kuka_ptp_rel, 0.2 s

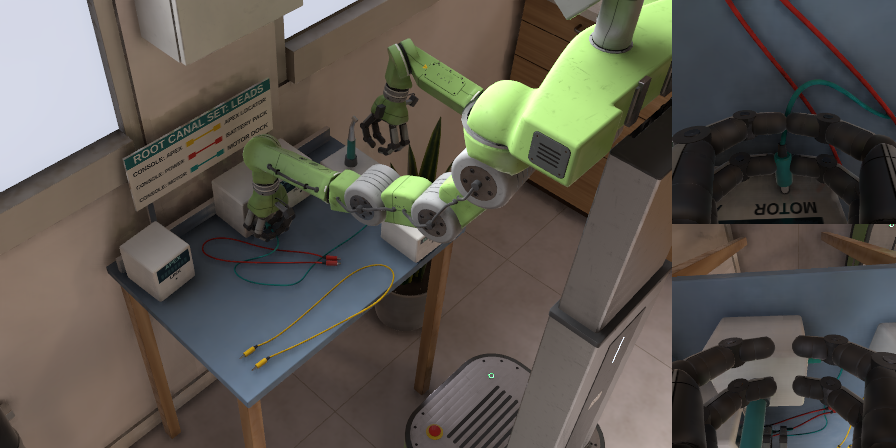R joints -7 6 57 38 153 121 -31, 570 -74 110, 1 26 -97, -100 3 0, 12, tips 18 -14 131, 18 14 131, -18 14 131, -18 -14 130. L joints 8 28 29 31 145 108 43, 609 270 28, -4 0 -100, 8 100 0, 0, tips 18 8 130, 18 -6 130, -18 -12 129, -18 11 129. Torso joints 739. Base. Camera -426 1088 1445, 48 -49 -73, -71 -71 0

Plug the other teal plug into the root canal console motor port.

R: PTP_REL {A1 0.02, A2 0.60, A3 -0.51, A4 -0.38, A5 0.15, A6 -0.25, A7 0.08}
R: GRIP(12.3)
L: PTP_REL {A1 -0.08, A2 3.98, A3 -3.49, A4 -2.15, A5 1.02, A6 -2.15, A7 1.12}
